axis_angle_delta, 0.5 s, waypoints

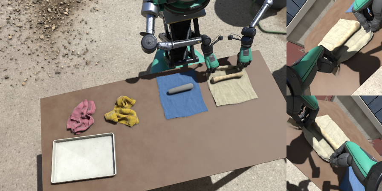R 459 57 836, 1 0 -100, 97 25 1, 0, tips 15 39 126, 22 49 125, 4 47 125, -13 47 122, -27 49 109. L 466 233 832, -1 0 -100, -96 28 1, 0, tips 16 -46 121, 20 -58 126, 4 -53 124, -13 -51 121, -27 -52 110. Base. Camera 1146 -445 2154, -42 3 -91, 21 97 -7

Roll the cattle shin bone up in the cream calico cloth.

right position: 2.9 -0.1 2.7; thumb: 0.4 3.6 -1.7; index: -0.3 -1.8 -0.8; middle: 0.1 -0.8 -0.4; ring: 0.0 0.1 0.0; little: 0.0 0.0 0.0
left position: 2.6 0.0 2.6; rotation: -0.65 -0.01 0.76 0.3; thumb: 0.2 -1.9 -0.9; index: 0.0 1.8 -0.7; middle: 0.1 0.4 -0.2; ring: 0.0 0.1 0.0; little: 0.0 -0.1 0.0
base: 0.0 0.0 0.0
